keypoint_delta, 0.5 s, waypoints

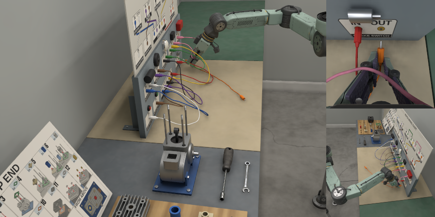R 80 771 1723, -54 83 13, 23 0 97, 11. Base. Camera 812, -4 52 86, 100 8 0

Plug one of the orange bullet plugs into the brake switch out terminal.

R494501501502499512497499491 B500500500
